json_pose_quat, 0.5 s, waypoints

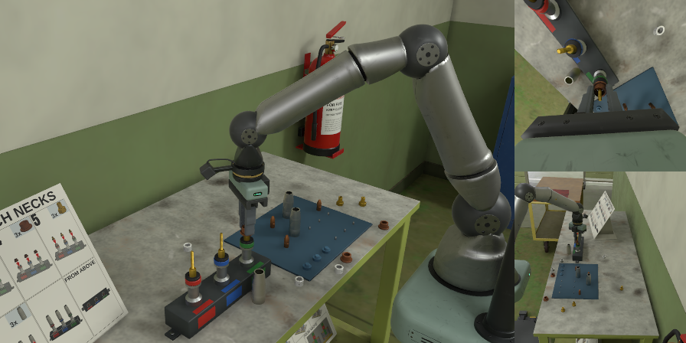R 440 308 963, 0 0 -100, 87 -50 0, 21. Base. Camera -137 1035 1525, 55 -72 -42, -79 -61 2
{"arm": {"position": [0.440, 0.308, 0.963], "rotation": [0.000, 0.865, 0.502, 0.000], "gripper": 0.021}, "base": [0.000, 0.000, 0.000]}

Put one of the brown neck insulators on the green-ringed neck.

{"arm": {"position": [0.440, 0.308, 0.948], "gripper": 0.000}}
